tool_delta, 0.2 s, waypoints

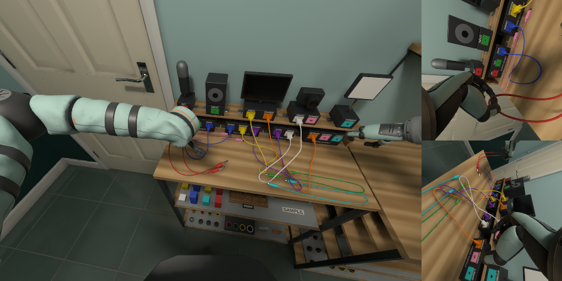R 456 368 317, 21 90 38, -88 0 48, 15, tips 14 20 91, 14 59 92, 5 37 62. L -117 403 364, -45 88 10, -23 0 -97, 0, tips 15 -32 91, 16 -43 92, 5 -38 53. Base. Head 0 41. Camera 1366, 0 75 66, 100 0 0

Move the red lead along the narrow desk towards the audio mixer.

R500500500500500500499t500500500i500500500m500500500 L487502537498502496501t501492496i502508495m500500500 B500500500
